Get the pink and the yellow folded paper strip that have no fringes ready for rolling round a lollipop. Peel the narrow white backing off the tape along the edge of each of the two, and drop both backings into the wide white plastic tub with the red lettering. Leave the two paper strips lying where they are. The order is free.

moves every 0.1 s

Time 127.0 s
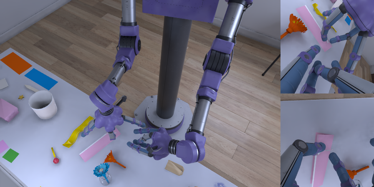C552 R467744383505600499513498401018t500481679i646500657m500519679r362500664 L494734370417538541466407517000t500473661i532495690m499464690r468497690

R500507501r497500497
R500502500r496500496
hold
Rt500505500m500495500r491500492
hold
Rt500505500m500494500
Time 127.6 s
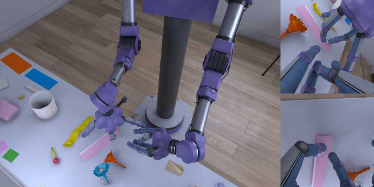C552 R467745383505600499513498401012t500484679i646500657m500516679r361500663 L494734370417538541466407517000t500473661i532495690m499464690r468497690

Rt500505500m500494499
Rt500505500m500494499
Rt500505500m500494500
Rt500505500m500495500
Rt500502499m500497498
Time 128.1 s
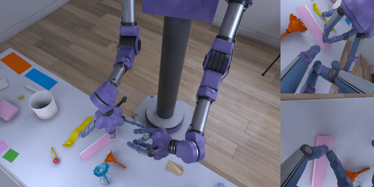C552 R467745383505600499513498401000t500491680i646500657m500509680r359500662 L494734370417538541466407517000t500473661i532495690m499464690r468497690

Rt500507496i496500504m500490494r497500498
Rt500511494i493500506m500485491r502500501
Rt500511494i492500506m500484491r506500505
Ri492500506r508500506
Ri492500506r508500506
